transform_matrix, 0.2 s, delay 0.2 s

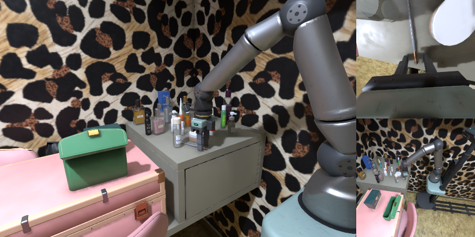R 455 127 999, 0 0 -100, 35 -94 0, 40. Base. Camera -104 602 1335, 81 -51 -29, -54 -84 -2
matrix: 0.937 0.348 -0.002 0.455 0.348 -0.937 -0.001 0.127 -0.002 0.001 -1.000 0.999; gripper: 0.040
base: 0.000 0.000 0.000

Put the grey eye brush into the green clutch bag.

matrix: 0.938 0.348 -0.001 0.456 0.348 -0.938 -0.001 0.126 -0.001 0.000 -1.000 0.993
